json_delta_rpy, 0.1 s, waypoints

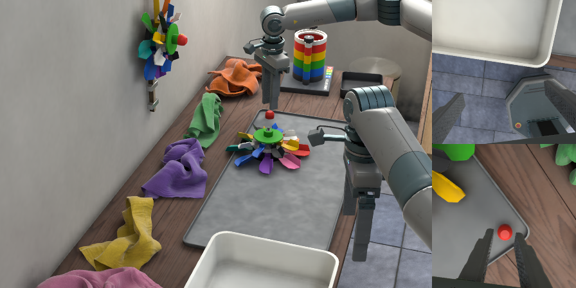R 611 -623 56, 0 1 -100, 46 -89 -1, 34. L 492 231 227, 0 0 -100, 0 -100 0, 128. Camera 720 1312 1048, 2 -86 -51, -100 -3 0

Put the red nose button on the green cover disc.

{"right": {"position": {"x": -0.3, "y": -1.6, "z": -11.3}, "rotation": {"roll": -0.3, "pitch": -0.3, "yaw": 0.4}}, "left": {"position": {"x": -0.1, "y": 1.0, "z": 0.1}, "rotation": {"roll": -0.1, "pitch": -0.1, "yaw": 0.0}}}
